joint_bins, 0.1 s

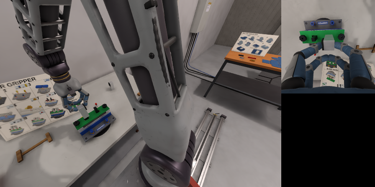R joints -13 14 117 0 50 -76, 709 102 201, -1 -1 -100, 1 100 -1, 26, tips 18 -21 146, 18 22 146, -18 5 141, -18 -5 141. Torso joints 435. Base. Camera 258 129 564, 51 -54 -66, -73 -69 0

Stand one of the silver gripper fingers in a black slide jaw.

128 129 129 128 126 128 23 128 128 128 128 128 128 128 128 128 128 128 128 128 128 128 128
